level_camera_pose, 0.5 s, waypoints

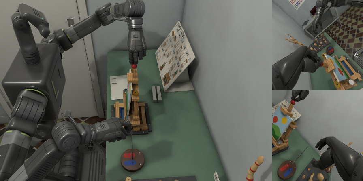R -63 711 483, 37 91 20, 80 -42 43, 46, tips 15 16 124, 24 77 125, 6 77 125, -10 40 66, -21 39 59. L -14 620 806, 2 100 0, -6 1 100, 0, tips 15 -44 123, 24 -49 125, 5 -47 124, -10 -41 62, -21 -39 56. Base. Camera 1021, 0 71 71, 100 0 0
R484678371537591520580458543046t500500500i500500500m500500500r500500500l500500500 L497655452502600500494501600000t500500500i500500500m500500500r500500500l500500500 B500500500

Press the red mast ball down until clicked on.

R484678371538591520580458543046r500500499 L497658452501600500493500600000t502486494i497508497m501505498r500499496l500499497
